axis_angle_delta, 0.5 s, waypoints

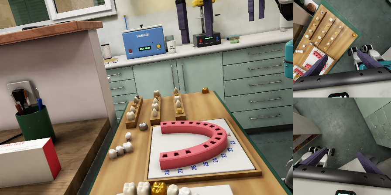R 407 -375 261, 0 0 -100, 0 -100 0, 128. L 323 318 259, 0 0 -100, -3 -100 0, 122. Base. Camera -113 957 322, 72 -62 -31, -68 -72 -16

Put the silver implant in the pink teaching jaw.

right position: 0.0 0.0 0.0
left position: 12.4 4.8 -5.4; rotation: 0.00 -0.01 -1.00 22.7; gripper: 5.1
base: 0.0 0.0 0.0
